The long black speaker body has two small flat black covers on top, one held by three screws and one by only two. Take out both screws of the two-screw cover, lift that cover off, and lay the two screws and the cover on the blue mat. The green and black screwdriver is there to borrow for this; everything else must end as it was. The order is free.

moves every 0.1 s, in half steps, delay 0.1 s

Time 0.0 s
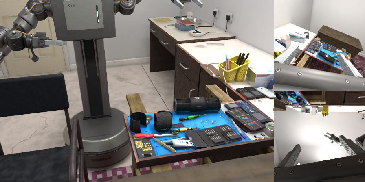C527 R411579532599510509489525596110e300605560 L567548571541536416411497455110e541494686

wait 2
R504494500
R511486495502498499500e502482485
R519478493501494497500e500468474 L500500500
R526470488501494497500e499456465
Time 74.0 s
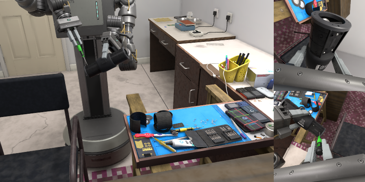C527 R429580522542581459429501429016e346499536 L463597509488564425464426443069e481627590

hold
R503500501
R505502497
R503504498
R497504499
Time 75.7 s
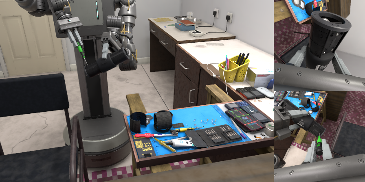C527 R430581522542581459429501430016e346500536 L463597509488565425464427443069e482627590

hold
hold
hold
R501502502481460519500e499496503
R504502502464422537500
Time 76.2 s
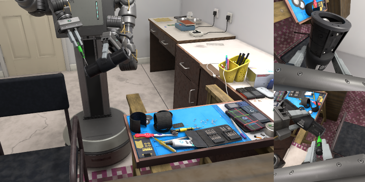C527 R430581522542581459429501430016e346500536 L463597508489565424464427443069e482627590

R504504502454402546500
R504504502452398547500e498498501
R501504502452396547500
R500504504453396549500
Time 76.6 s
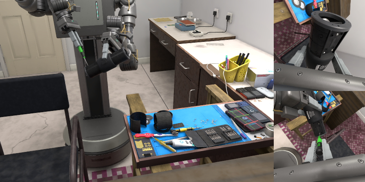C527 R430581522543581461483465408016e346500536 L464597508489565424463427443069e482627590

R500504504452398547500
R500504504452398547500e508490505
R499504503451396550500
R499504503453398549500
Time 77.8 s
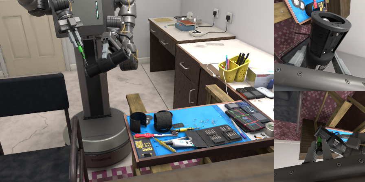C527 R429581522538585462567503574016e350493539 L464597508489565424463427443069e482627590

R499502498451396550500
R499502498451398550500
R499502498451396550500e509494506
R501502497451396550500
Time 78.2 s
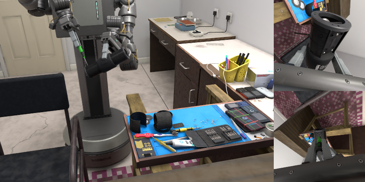C527 R429581522537584460499544590016e352491541 L464597508489565424463427443069e483626590

R501500497453398549500
R502500499453398549500e502494503
R502500499451396550500
R503502501450396548500
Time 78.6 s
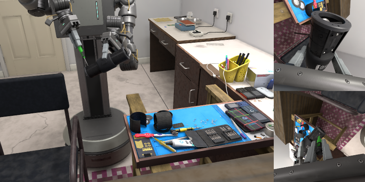C527 R429581521538583458431555546016e352490542 L464597508489565424463427443069e483627590

R503502501450398548500e497500502
R503502501455404545500
R502500499470436531500
R500500500487472513500
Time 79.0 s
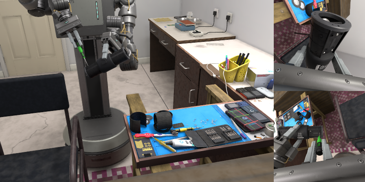C527 R430581521540581458409531473016e351489543 L464597508489565424463427443069e483627590

R500502500
hold
hold
R498496504
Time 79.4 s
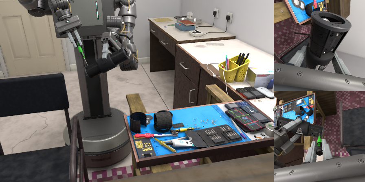C527 R430581521541581458412524460016e351489543 L464597508489565424463427443069e483627590

R494490506503506498500
R493488507520538483500
R493492504537574465500e502492506
R497498502546598454500e507494503
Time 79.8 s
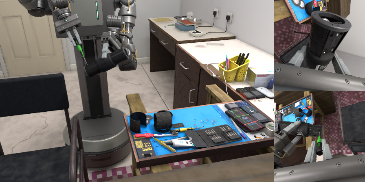C527 R429579522540582458409533476016e350488543 L463596509488564424464426443069e481627590

R498500501548602453500
R498502501548602453500
R498500501547604451500e503502498
R498500504547602451500
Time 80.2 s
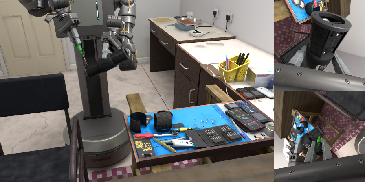C527 R428580522537583458433555550016e351488543 L463597509488564425464426443069e481627590

R500500504547602451500
R499502503549602450500e497506495
R499502503549602450500
R500500504550602452500
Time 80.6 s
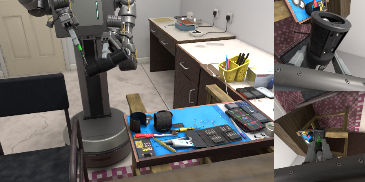C527 R428580523537584460502542591016e351489543 L463597509488564425464426443069e481627590

R500500504550604452500
R502500503550604452500e492508495
R502500503548602453500
R502498503547602451500
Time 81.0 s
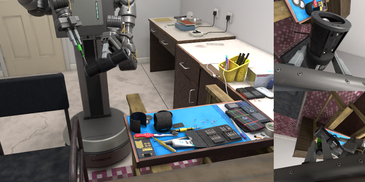C527 R428580523537585463570501572016e349491541 L463597509488565425464426443069e481627590

R501498502547602451500
R501498502548602453500e488510493
R503498501550602452500
R504498500549602450500e491508496
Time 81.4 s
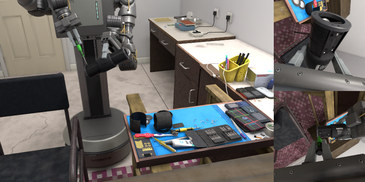C527 R429580523540584464591459506016e347493540 L463597509488565425464426443069e481627590

R502498499549604450500
R500498500548602453500
R500498500548602453500
R502498499550602452500e500506496
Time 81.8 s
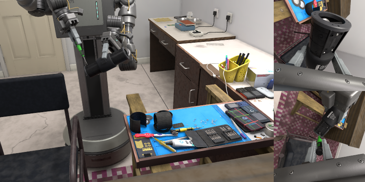C527 R429579523542583463553445436016e345495539 L463597509488565425464426443069e481627590

R503500498549602450500
R501500497549602450500
R499500498550604452500e503504498
R498498497550604452500
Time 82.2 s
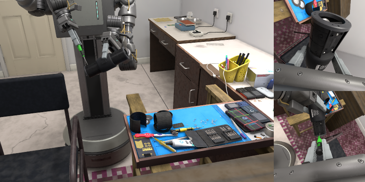C527 R429580523543581461480467408016e345497537 L463597509488564425464426443069e481627590

R499498498545596455500
R500498500528562470500e506498501
R499498503513528487500
hold
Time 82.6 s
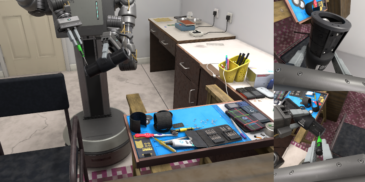C527 R429579522542581459430500429016e346497537 L463597509488565425464426443069e481627590

R498500501
R500500500
hold
hold
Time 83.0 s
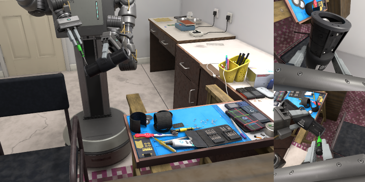C527 R429579522542581459429501430016e346497538 L463597509488565425464426443069e481627590

R502502499
R505504497
R502504496
R497502499
R498500501499500498500
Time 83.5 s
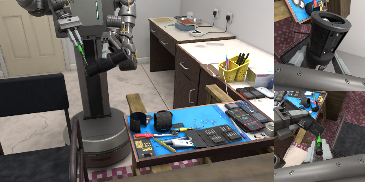C527 R430580522541581459429501430016e347497537 L463597509488565425464426443069e481627590

R499498503
hold
R499500503
R501500502
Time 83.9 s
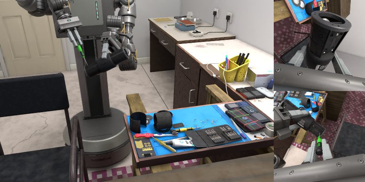C527 R429580522542581459429501430016e347498537 L463597509488565425464426443069e481627590

hold
hold
R498500501
R500502500
R502502499
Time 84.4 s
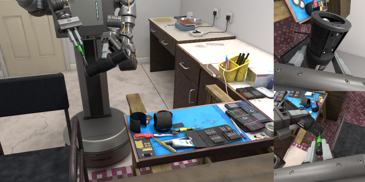C527 R430580522542581459429501430016e347498537 L463597509488565425464426443069e481627590

hold
hold
hold
R501502502483462518500
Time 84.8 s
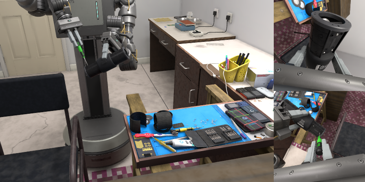C527 R430580522542581459429501430016e347498537 L464597508488565425464427443069e482627590

R503502501464422537500e496500500
R503504501454400546500
R503504501452398547500
R502504503450398548500e501496502
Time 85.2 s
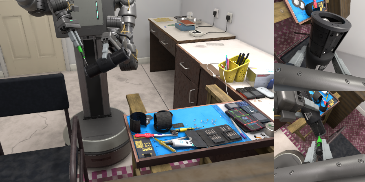C527 R430581522543581461474470408016e346498537 L464597508489565424463427443069e482627590

R500504504450396548500
R500502504450398548500
R499502503453398549500e506490506
R499504503451398550500
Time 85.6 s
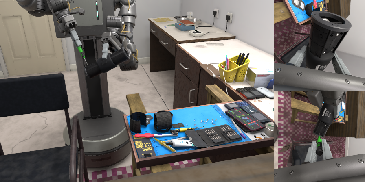C527 R430581522542583463547445431016e346497537 L464597508489565424463427443069e482627590

R499504503451396550500
R499504503451396550500e510490505
R498502501451396550500
R497504499453398549500e513486509
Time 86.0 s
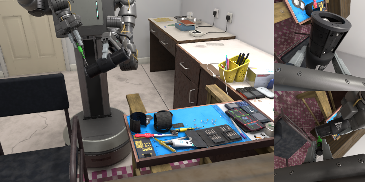C527 R430581522540584464590457500016e348495539 L464597508489565424463427443069e482627590

R497504499453398549500
R497504499451396550500
R497502499451396550500e513488509
R497502499451396550500
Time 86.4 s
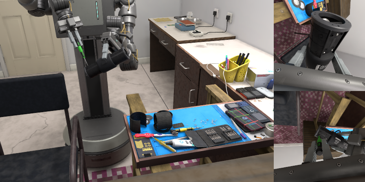C527 R429581522538585463573497568016e350492540 L464597508489565424463427443069e483627590

R497502499451396550500
R499502498451396550500e512488507
R499502498451398550500
R499502498451398550500
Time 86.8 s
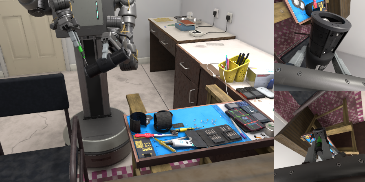C527 R429581522537584460508540591016e352490542 L464597508489565424463427443069e482627590

R499502498451398550500e506494506
R501500497451398550500
R502500499451398550500
R502500499451398550500e501496502
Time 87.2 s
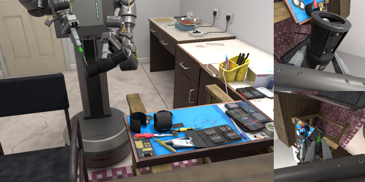C527 R429581521538582458438556554016e353488543 L464597508489565424463427443069e483627590

R502500499451398550500
R502500499451398550500e498496501
R503502501454402546500
R503502501470436531500
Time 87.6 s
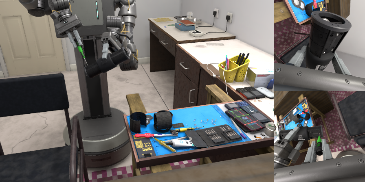C527 R429581521540581458408535481016e352488544 L464597508489564424463427443069e483627590

R500502500487472513500
hold
R500502500
hold
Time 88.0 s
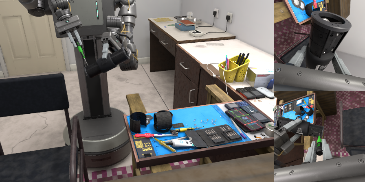C527 R430581521541581458412524460016e351488543 L464597508489565424463427443069e482627590

R499498503
R496492505
R494488506511522491500
R493492504528558473500e501490509
R495496503542588459500e504492507
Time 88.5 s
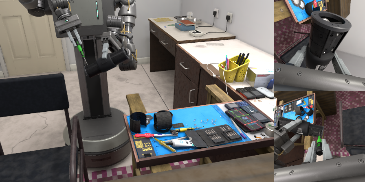C527 R429579522541581458410526464016e351487544 L463597509488564424464426443069e481627590

R498500501546598454500
R498500501548602453500
R497500502547602451500e502502499
R498500504547602451500
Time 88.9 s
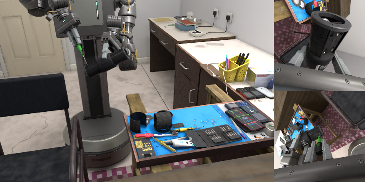C527 R428579522538582458422553533016e352487545 L463597509488564425464426443069e481627590

R499500503547602451500
R499502503547602451500e498504497
R499502503549602450500
R500500504549600450500
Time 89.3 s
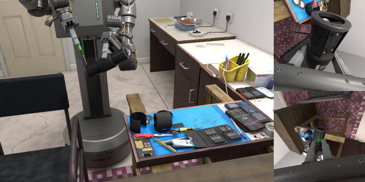C527 R428579523536584459483549586016e352487544 L463597509488565425464426443069e481627590

R500500504550602452500e491508494
R499500503548602453500
R502500503550604452500
R504498502547602451500e490510492
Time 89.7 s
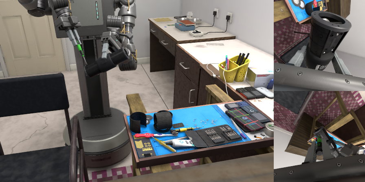C527 R428580523537585462556512582016e350489543 L463597509488565425464426443069e481627590

R503498501547602451500
R501498502549602450500
R501498502550602452500e488510493
R503498501548602453500
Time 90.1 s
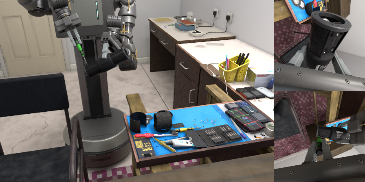C527 R429580523539584464591468524016e347492541 L463597509488564425464426443069e481627590

R503498501548602453500
R503498501547602451500e492510495
R502498499549602450500
R502498499549602450500
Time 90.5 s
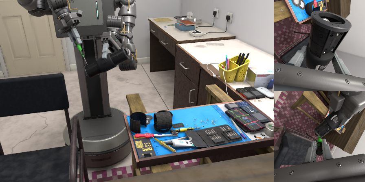C527 R429579523542583463567445450016e346494540 L463597509488565425464426443069e481627590

R502500499550602452500e500506496
R501500497550602452500
R499500498548602453500
R499498498549602450500e504500500
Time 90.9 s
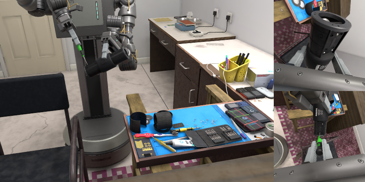C527 R429579523543582462498458409016e345495539 L463597509488565425464426443069e481627590

R499498498547602451500
R499498498539582461500
R498500501522546479500
hold
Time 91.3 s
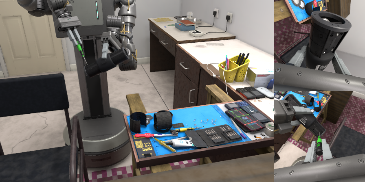C527 R429579522542581459434496425016e346495538 L463597509488564425464426443069e481627590

hold
hold
R504500500
R505502497
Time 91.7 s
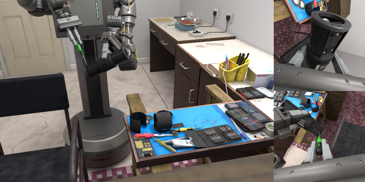C527 R429579522542581459429501430016e346495538 L463597509488565425464426443069e481627590

R502504499
R497504499
R498502501
R501498502
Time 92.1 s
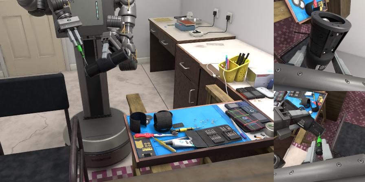C527 R429580522542581459429501430016e347496538 L463597509488565425464426443069e481627590

R501500502
R499500503
R499500503
R501498502
